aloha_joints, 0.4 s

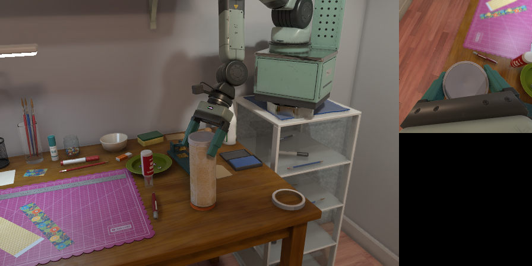R joints 10 61 15 103 -148 26 -33, 602 -41 188, 61 -9 -79, -14 -99 0, 83. Camera 1295 439 573, -76 -53 -38, -56 83 -1
[0.181, 1.063, 0.260, 1.801, -2.582, 0.452, -0.582, 0.89]

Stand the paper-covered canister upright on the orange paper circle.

[0.185, 1.084, 0.264, 1.791, -2.592, 0.461, -0.579, 0.85]
